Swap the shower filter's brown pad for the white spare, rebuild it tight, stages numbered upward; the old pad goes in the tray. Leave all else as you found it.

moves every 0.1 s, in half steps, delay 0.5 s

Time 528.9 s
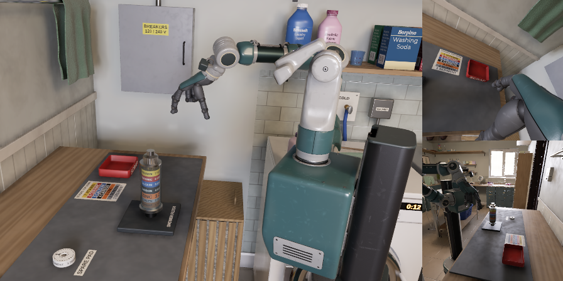C520 R491580525500600500411500546096t515488623i524605624m506606625r490540566l478539560e594537528

R469506422502514499500t500515501i500488500m500488500e451468477
R463508407502520499500t500512500i500489500m500488500e430476484
R460508404500524500500t500511500i500489500m500488500e417482487
R460508404500526500500t500506500i500496500m500489500e412484481
R463506407500526500500t500506500i500496500m500495500e402498489
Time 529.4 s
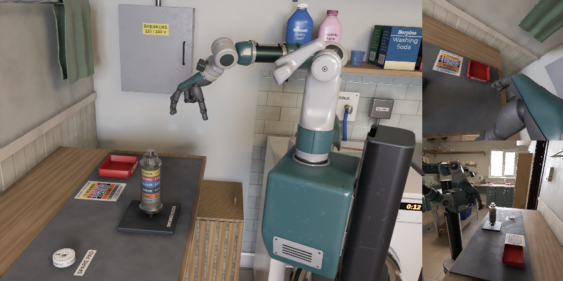C520 R489580521500600500412500547093t515492624i524598626m506602625r490540566l478539560e591533525

R473506425500520500500t500503500i500499500m500499500e408524513
R482504451498512501500t501516499i500491499m500494499r500500498l501500498e420544531
R487502469498508501500t500502500i500499500m500498500r501500500l501500500e426560540
R490500472500506500500r500500501e413584545
R493500477500504500500r500500501l500500501e402612550
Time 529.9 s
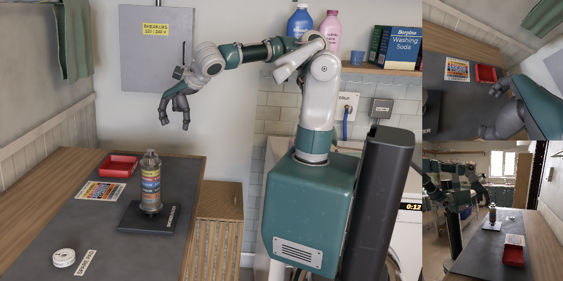C520 R480582500500600501422500562060t515508624i524583626m506584625r490540566l478539560e574528520

R497500488498504501500e430592536
R501500497e472546516
hold
hold
hold
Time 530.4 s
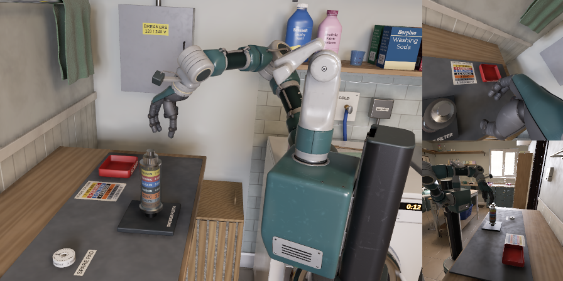C520 R475583487500600501430500571049t515516624i524580625m506580625r490540566l479539559e552540527

hold
R499500498
hold
R502498495e508490499
Re512484497
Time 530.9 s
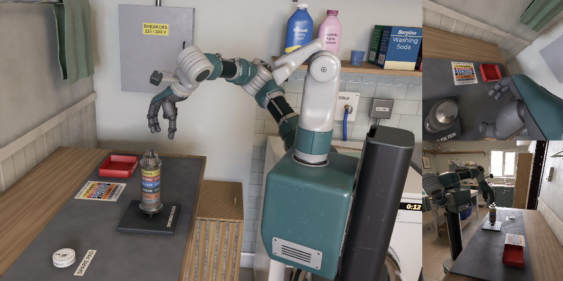C520 R474583486500600500431500572053t515513624i524581626m506581625r490540566l479539560e543552531

hold
hold
hold
hold
hold
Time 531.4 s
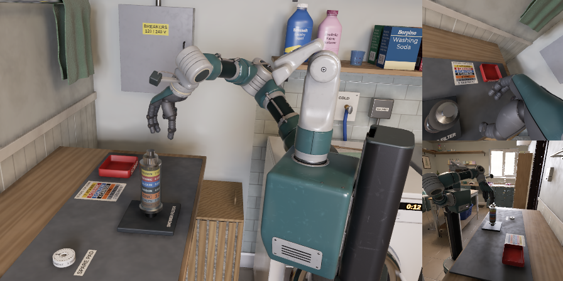C520 R474583486500600500431500572053t515513624i524581626m506581625r490540566l479539560e543551531

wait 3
R502500499
R504496505503502501500
R507494512504502500500e516492502
R510490520506504500500e523486503
R514486529506504500500e530486505
R518482538509506501500e537484506
R523478545511506500500e545482505
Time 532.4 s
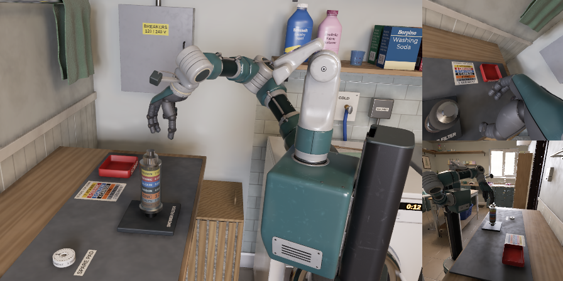C520 R474583486500600500431500572053t515513624i524581626m506581625r490540566l479539560e544550531

R530476550511508500500e554480504
R537474556511508500500e561482505
R541472563511510500500e568484506
R547470567510510498500e571486505
R553470571510512498500e578490504
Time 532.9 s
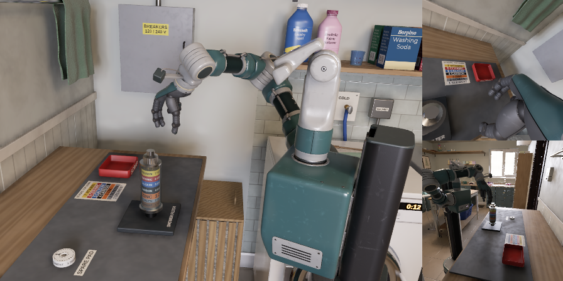C520 R477580493500600505433496575053t515513624i524581626m506581625r490540566l479539560e550546531

R562470571508512499500e584494504
R569474571506512498500e588502504
R575478571503510497500e590510503
R576484568499508498500e592518503
R579488565497508499500e592526503
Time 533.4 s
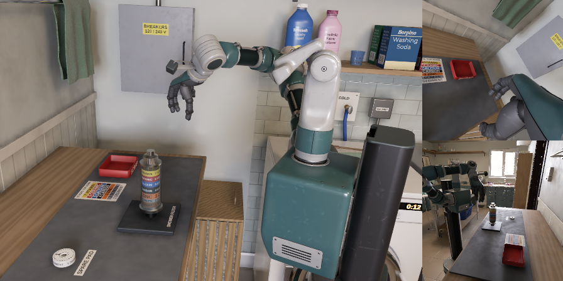C520 R487574510501599513439490579053t515513624i524581626m506581625r490540566l479539560e567542533

R579496560496506500500e588536504
R579506554493502499500e583546507
R573514545489500500500e577554507
R567522537487496501500e568564508
R558530530487492501500e560570509
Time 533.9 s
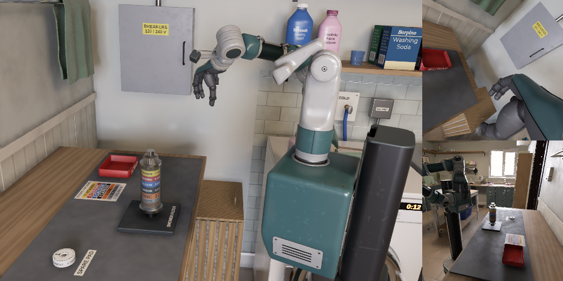C520 R507568531504599515447489584053t515513624i524581626m506581625r490540566l479539560e594544533

R549534523487488501500e548574512
R537538515486484502500e538574512
R524542505486478502500e526578515
R510542498488476503500e512578519
R501540491488472503500e500578522
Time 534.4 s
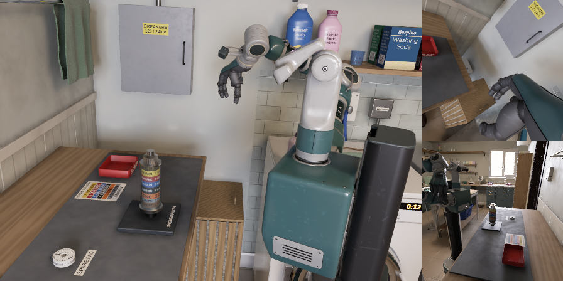C520 R524571542503600507448496585053t515513624i524581626m506581625r490540566l479539560e610555535

R491536484491470504500e493572520
R482532477493468503500e481568523
R473528472495466504500e471562525
R466524466495464504500e462558524
R463516463498464505500e459550521
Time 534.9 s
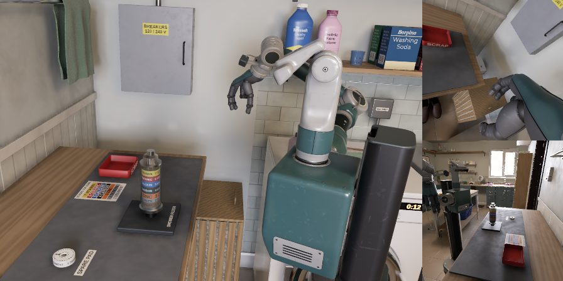C520 R533581546501600495434504575053t515513624i524581626m506581625r490540566l479539560e619573538

R462510462502464504500
R463506459503466503500
R463502457503466503500
R465500458505468502500
R470498460505472502500
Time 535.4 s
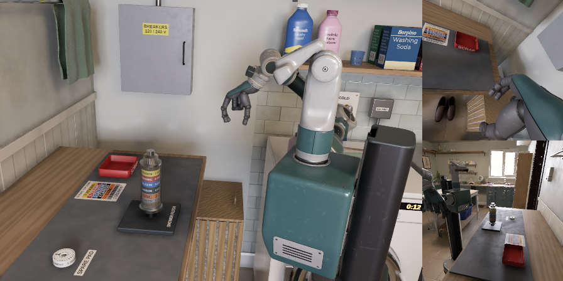C520 R528590540500599489415506552053t515513624i524581626m506581625r490540566l479539560e614589543

R476498462505474502500e503474503
R479498465507476501500e515460500
R485494469508480503500e503478501
R484496472505482502500e486496504
R486498478503486501500e488500503
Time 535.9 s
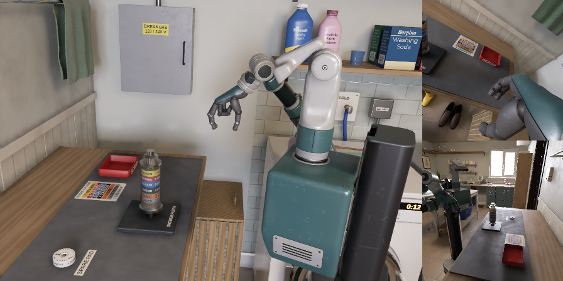C520 R518592530501600492403503523053t515513624i524581626m506581625r490540566l479539560e597600549

R491498484503490501500e492500501
R495496487503494501500e498494501
Re502496499
hold
hold
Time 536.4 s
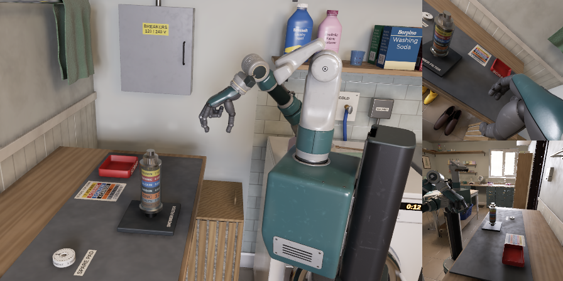C520 R513592523500600498400501503053t515513624i524581626m506581625r490540566l479539560e593597550

R501500497
hold
R497498493
R489496483500504500500
R475494467500510500500
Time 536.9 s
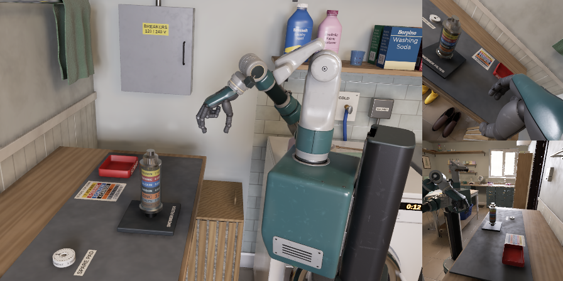C520 R511591521500600500400500498053t515513624i524581626m506581625r490540566l479539560e591596551

R459492448500520500500
R448490433500528500500e401480502
R445490430501532502500
R448490433501534502500e419446488
R452490438500536500500e435428484
R454488441500538500500e439422478
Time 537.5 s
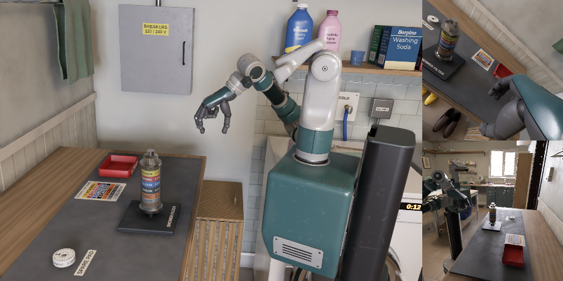C520 R508591516500600499400500503053t515513624i524581626m506581625r490540566l479539560e580596552

R454492441500536500500e436426471
R454492441500536500500e440424465
R456492440500536500500e443420457
R455490439500536500500e444418450
R451490436501536502500e444416439
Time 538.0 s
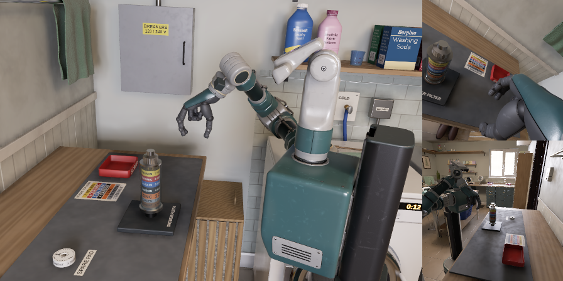C520 R494588500500600500405500533053t515513624i524581626m506581625r490540566l479539560e558581548

R446490434501536502500e448414428
R445490430500534500500e455412417
R449490435500528500500e465418415
R461492449500518500500e480438432
R478494468499510503500e493462457
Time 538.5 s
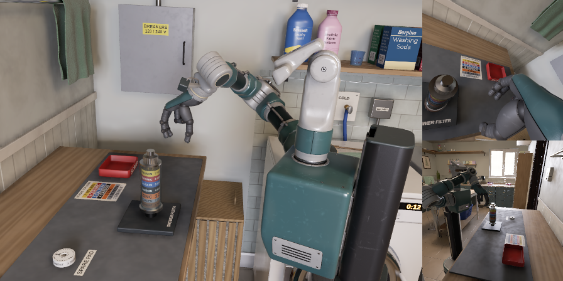C520 R483587487501600500419500559053t515513624i524581626m506581625r490540566l479539560e545564539

Re499484483
R498498496
hold
hold
hold
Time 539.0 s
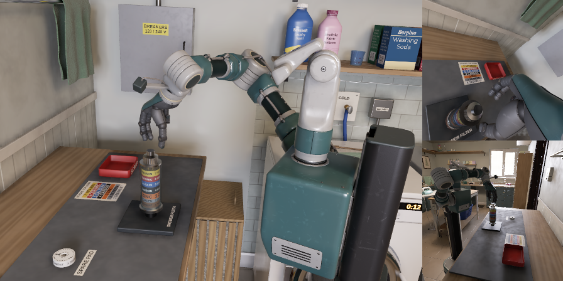C520 R469584471501600501437500578053t515513624i524581626m506581625r490540566l479539560e534543519

hold
R503500497
R503500497
hold
hold
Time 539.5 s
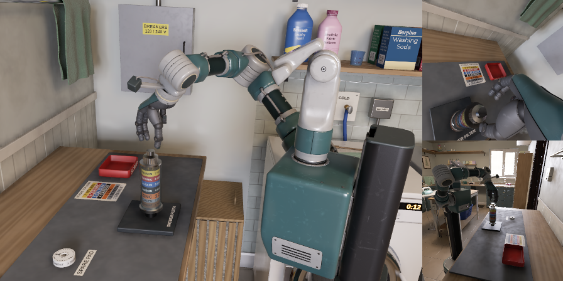C520 R468584470499600500439500579053t515513624i524581626m506581625r490540566l479539560e534541516

R502510495e501498497
R501522493e503494497
R501538493e502494495
R502548495499500498500e496502500
R502544495
R501530497
R501514497
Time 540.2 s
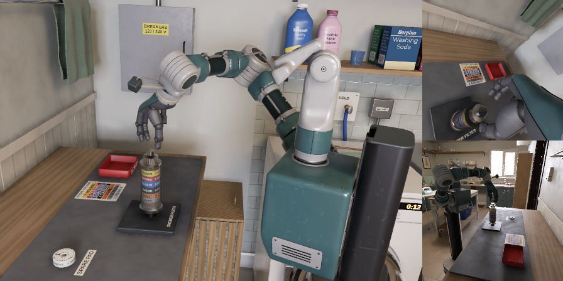C520 R468585470499600500439500579053t515513624i524581626m506581625r490540566l479539560e534541516

hold
hold
hold
R499498498t500504500i500497500m500497500
R497498499t500506500i500495500m500495500
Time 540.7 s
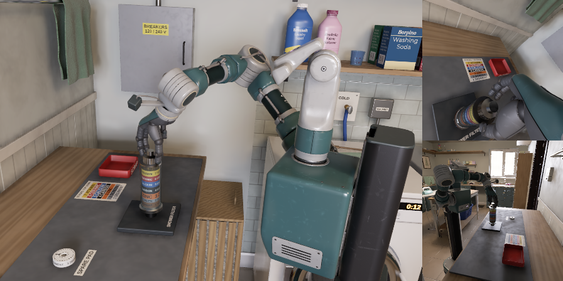C520 R468595469500600500439500579053t515513624i524581626m506581625r490540566l479539560e533541516

hold
Rt500505500i500495500m500495500
Rt500504500i500494500m500495500
Rt500499500i500494500m500495500
Ri500494500m500495500
Ri500494500m500495500
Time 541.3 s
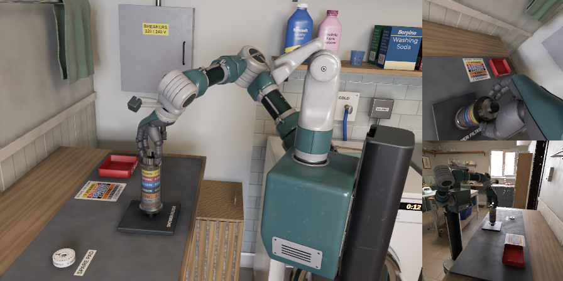C520 R468595469500600500439500579048t515516624i524578626m506578625r490540566l479539560e533542516

Ri500494500m500495500
R501500497500498500500i500499500m500495500
R503500497500488500500m500495500
R502500495501474502500t500508499i499494499m500497499
R503500497501460502500t501521496i499488497m500492496r500500497l500500498
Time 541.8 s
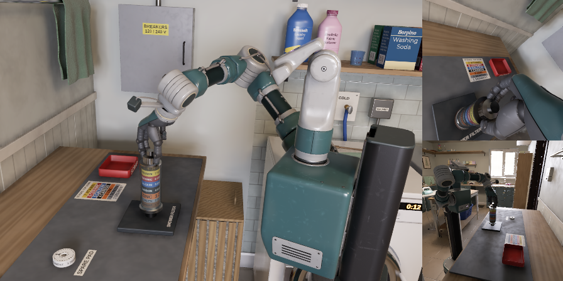C520 R468595469500600500439500579037t515517624i524569626m506569625r490540566l479539560e533542516

R502500495500452500500t503531491i498482494m500487493l501500497
R500498496500448500500t503532490i498481493m500486493r500500497e527524539
R500498496500446500500t503531490i497479493m500485494r500500497l501501497
R502498495501446502500r500500497
R502498495501448502500t503528492i497481494m499486495r500500497l500500498
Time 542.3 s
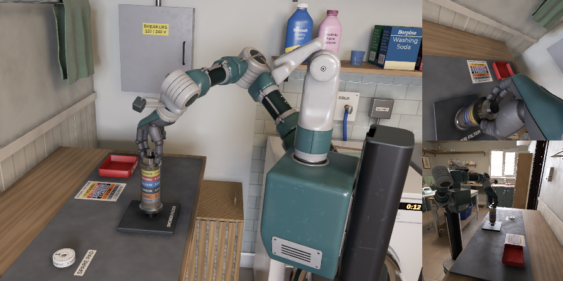C520 R468595470500600500427500568031t515520624i524567626m506565625r490540566l479539559e535544520

R502498495500456500500t504531490i496479493m499485494r500500497l500500498
R502498495498466501500l500500498
R502498495498480501500r500501497l500501498
Rl500501498
hold
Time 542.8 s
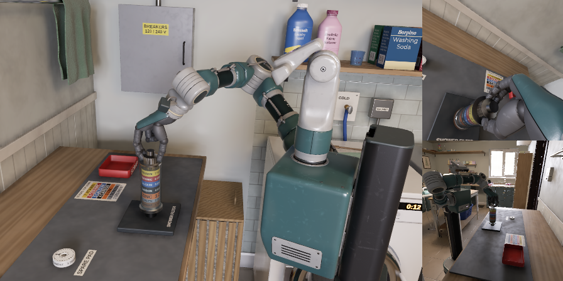C520 R468595470500600501405500532029t515522624i525567626m507565625r490540561l479540555e540549528

hold
R501500497500500500500t503531490r499501499l500501499
hold
hold
Rr500502499
R501500497500500500500
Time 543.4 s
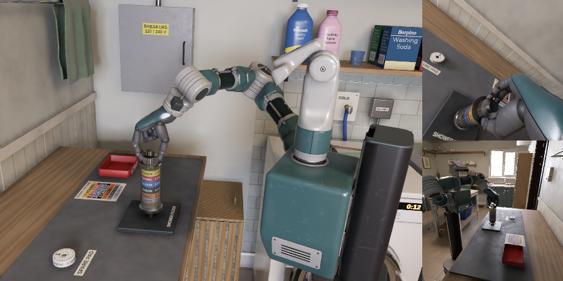C520 R468595470499600500401499511029t516522624i523567626m506564625r490541557l478541551e543555533

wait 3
Rt501523494i498485496m500490496
Rt500507499i500495499m500497499
Rt500499500i500501500m500501500
Rt500499500i500501500m500501500
Rt500498500i499502500m500502500
Rt500498500i499502500m500502500
Rt500495500i500507500m500509500r500499502l500499501
Rt500491500i500511499m500514500r500498504l500498504
Rt500487500i500515499m500517500r500497505l501497504
Ri500512499m500513500r500499506l501499505
Rt500495500
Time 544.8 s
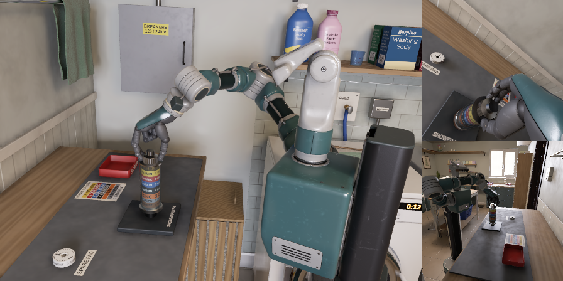C520 R468595470499600500401499511034t515519624i524570626m506567625r490543556l478542551e543555533

Rr500500504l500500503
R498498496
R486498497r500500502l500500502
R476498499r500500502
R474500500
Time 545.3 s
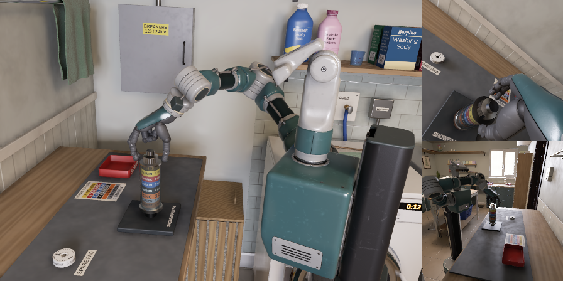C520 R468595470499600500401499511063t515507624i523585625m506584625r490540561l479539555e543555533

R477500503
R483498511500500500500t500502500
R485498521t500506500
R481500523t499509501
R474500520t499511501
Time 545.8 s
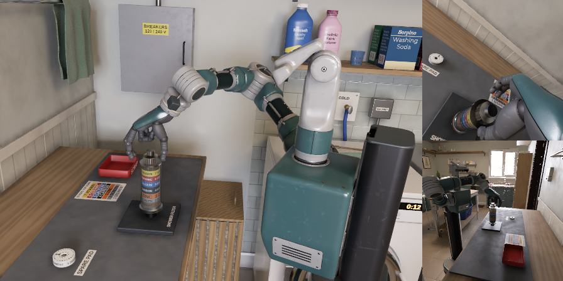C520 R465595470500600500401499511066t515506624i524587625m506587625r490541565l478539559e541555533

R468498507t501511501
R470498495t503510500
R473498483t504507500
R480500478
R488498472t504499500e482490482
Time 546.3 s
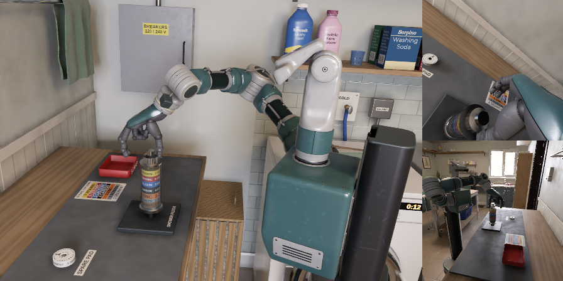C520 R461595474500600500401500511072t514500624i524587625m506587625r490541566l478539559e540557533

R498498468t501496500
R508498468t500494500
R518500471t500492500
R528500478t501490500
R535502485t501487500
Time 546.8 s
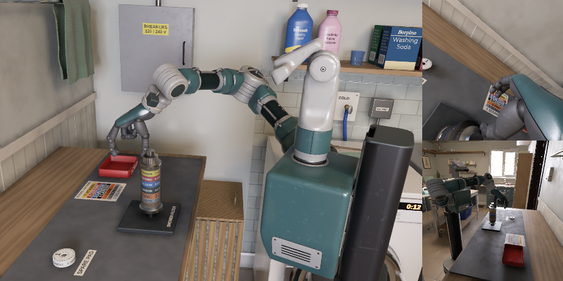C520 R453595473500600500401500511060t515512624i524587625m506587625r490541566l478539559e535557530

R539502499t498484500
R535502511t494483499
R527500523t491486499
R517500530t489493499
R505500533t490499499
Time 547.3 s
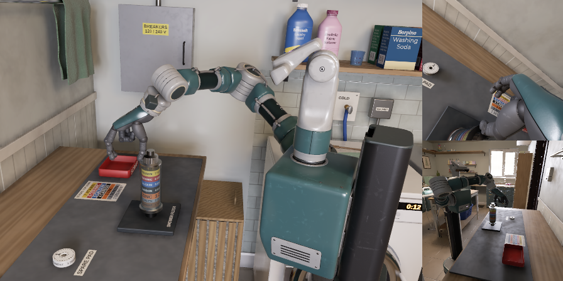C520 R454595466500600500401500511056t517516624i524587625m506587625r490541566l478539559e534555528

R493500531t493504500
R485500521t501507501
R478500514t503508501e497500499
R474500504t504506501
R471498497t504506500
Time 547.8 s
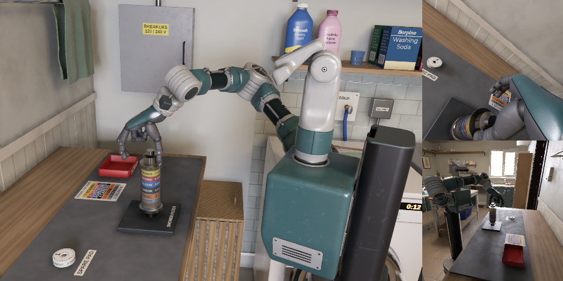C520 R462595469500600500401500512076t517496624i524587625m506587625r490541566l478539559e539556531

R472500486t505505500
R477498477t505504500
R487498469
R496498465t506501501
R510500466
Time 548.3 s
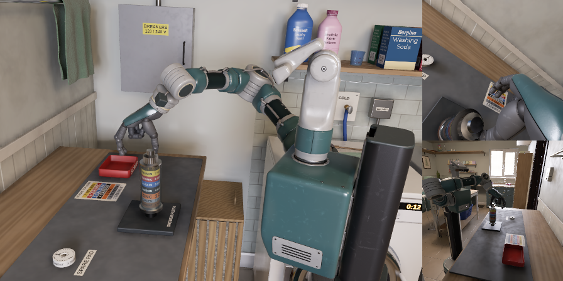C520 R458595475500600500401500511070t511503624i524587625m506587625r490541566l478539559e540557533

R520500470t506496500
R529500477t504493500
R533500486t502490500
R536500498t498488500
R534500510t494487500
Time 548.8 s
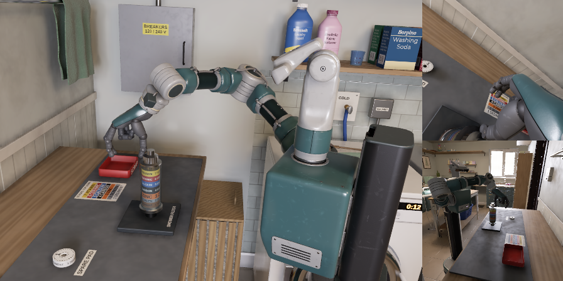C520 R452595471500600500401500511061t513511624i524587625m506587625r490541566l478539559e534556529

R528502521t491488499
R519502529t489492499e527504519
R506500534t488498499
R496498532t489503500
R484500524t492506500
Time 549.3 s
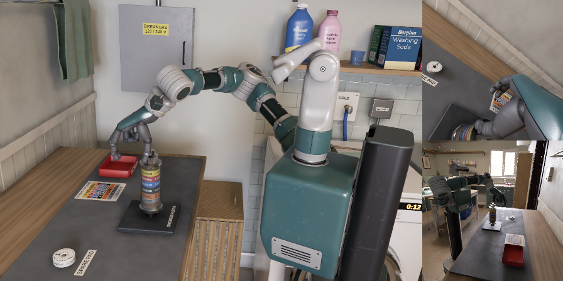C520 R458595466500600500401500511061t524512625i524587625m506587625r490541566l478539559e535555529

R476500516t496507500
R472500505t502506500
R472498496t505504501
R475498487
R480498478t504501501
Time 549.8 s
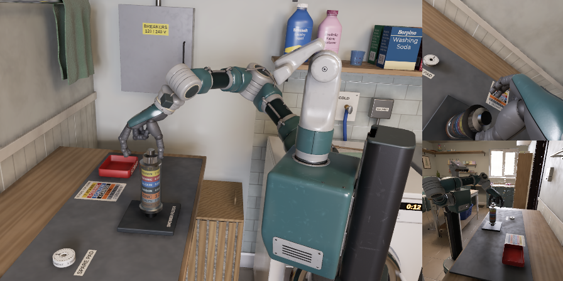C520 R461595474500600500401500511073t512499624i524587625m506587625r490541566l478539559e541557533

R485500469t505502500
R496500465t506501500
R509500464t507499500
R519498468t507496500
R529500475t506493500
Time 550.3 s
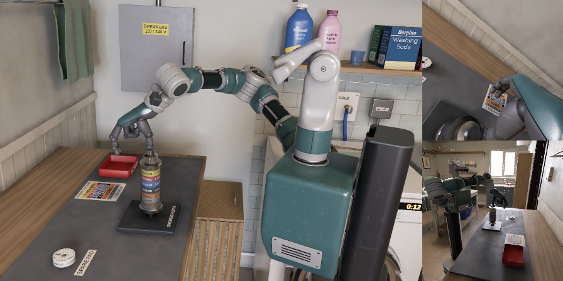C520 R455595475500600500401500511067t511505624i524587625m506587625r490541566l478539559e537557531

R535500485t504489500e515492505
R539502499t500488500
R535502511t495487500
R526502522t492489500
R517500525t490493500
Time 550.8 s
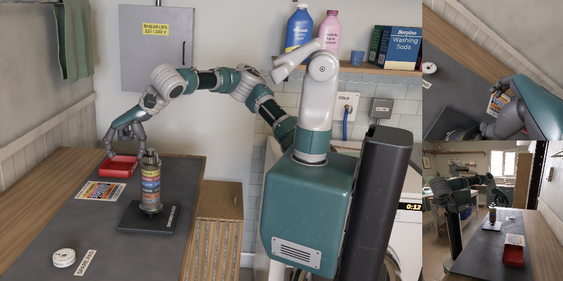C520 R454594467500600500401500511058t518515624i524587625m506587625r490541566l478539559e533555528

R510500518t489499500
Rt489504500
Rt492507500
Rt496508500
R499498498t499508500
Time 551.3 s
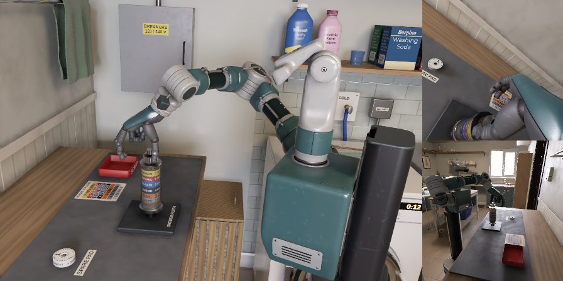C520 R461595467500600500401500511071t524501624i524587625m506587625r490541566l478539559e538555530

R496498510t501509500
R491498521t502510500
R482500525t502511500
R475500517t503510501
R470500506t504509501
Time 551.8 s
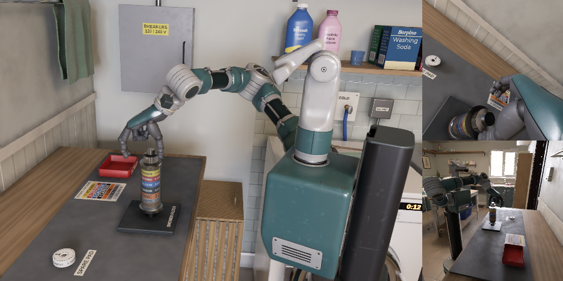C520 R462595470500600500401500511073t511499624i524587625m506587625r490541566l478539559e540556532

R470498495t505506501
R474498485t505502500
R480498478t504499500
R488498472t502497500e482488482
R498500468t501495500
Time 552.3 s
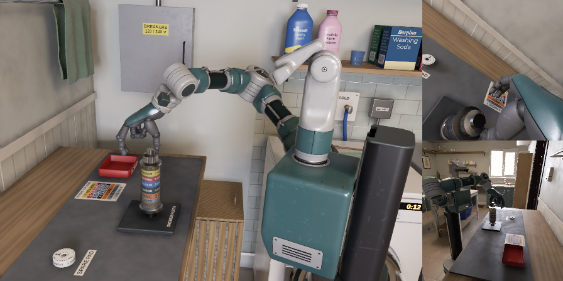C520 R459595475500600500401500511066t510507624i524587625m506587625r490541566l478539559e540557533

R510500468t501494500
R521500472t501493500
R530500479t500491500
R536500487t500488500
R538500502t497485500
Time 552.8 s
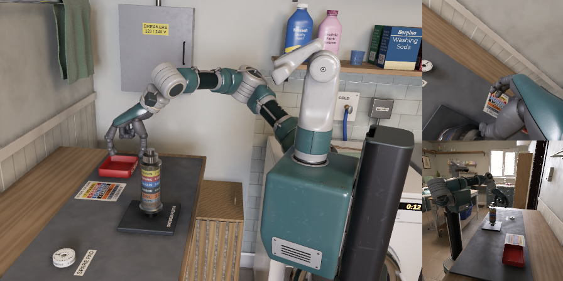C520 R452594472500600500401500511060t515513624i524587625m506587625r490541566l478539559e535557529

R535500516t493485499
R526500526t490488499
R513500531t489495499
R500502532t490500500
R491502530t492504500
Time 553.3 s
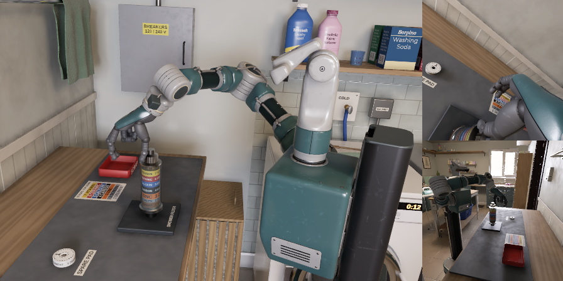C520 R456594465500600500401500511058t521514624i524587625m506587625r490541566l478539559e534554528

R481500523t495507500
R476498514t502507500
R473498503t505506501e488500492
R472500494t505504501e484496487
R475498482t504503501
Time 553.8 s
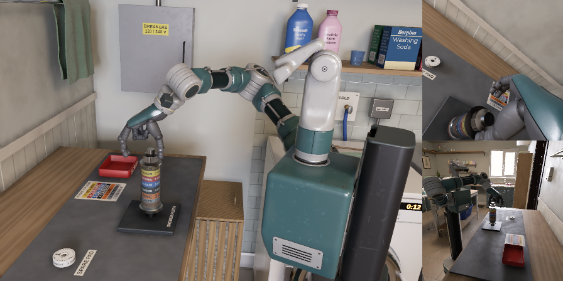C520 R462594471500600500401500511076t514496624i524587625m506587625r490541566l478539559e540556532

R480498474t505503500
R491500467t505501500
R502500464t506499500
R514500466t506497500
R523500471t506494500
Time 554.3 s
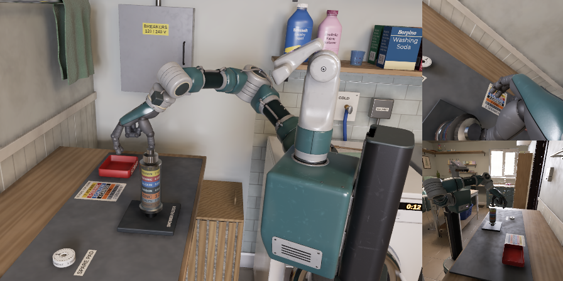C520 R455594475500600500401500511068t511504624i524587625m506587625r490541566l478539559e538557532

R533500480t504491500
R537500489t501488500
R536500504t497487500
R531500517t493487500
R522502526t491492499
